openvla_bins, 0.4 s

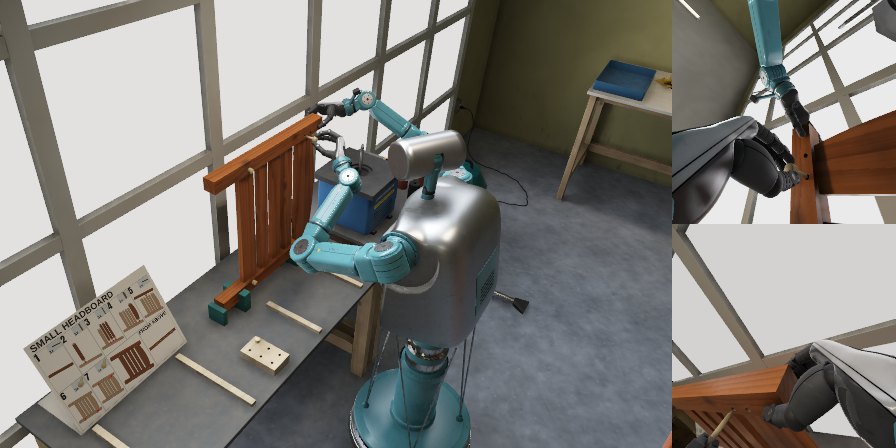R -82 -360 2067, -52 72 -46, -85 -35 40, 38, tips 16 18 124, 21 71 126, 4 72 125. L -63 -286 1979, -84 -37 39, -50 81 -31, 10, tips 15 -33 124, 21 -58 125, 5 -58 125. Base. Camera 1474, 6 -81 -59

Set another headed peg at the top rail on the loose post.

128 128 128 128 128 128 63 128 128 128 128 128 128 128 128 128 121 125 131 128 128 128 0 128 127 127 127 129 128 128 128 128 128 128 128
